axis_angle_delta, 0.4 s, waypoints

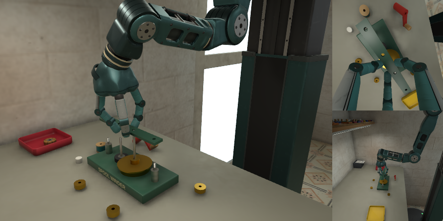R 423 -17 126, -15 -4 -99, -67 74 7, 27, tips 0 -20 151, 23 13 152, -17 10 150. Base. Camera 628 484 340, -51 -80 -31, -84 54 0

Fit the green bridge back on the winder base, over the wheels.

position: 0.0 0.0 -1.3; gripper: 1.3; thumb: 0.0 0.4 -0.1; index: -1.2 -0.7 -0.5; middle: 0.6 -0.3 -0.3
